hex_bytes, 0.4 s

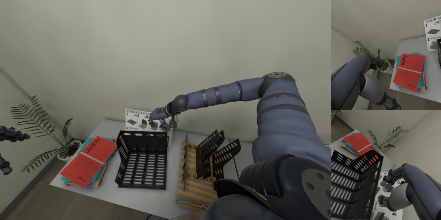R -46 487 391, -6 99 10, -97 -8 21, 20, tips 15 29 124, 23 64 125, 6 64 125, -10 41 66, -22 40 59. L -461 327 160, 0 100 0, 44 0 -90, 96, tips 15 12 123, 21 -106 124, 4 -106 125, -12 -107 122, -28 -104 102. Base. Head -26 43. Camera 1655, 0 68 73, 100 0 0

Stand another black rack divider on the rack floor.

7F338897E8D8A0C82BCC5800800800800800800800800800800800800800800800800800800800800800000800800800800800800800800800800800800800800800800800800800800
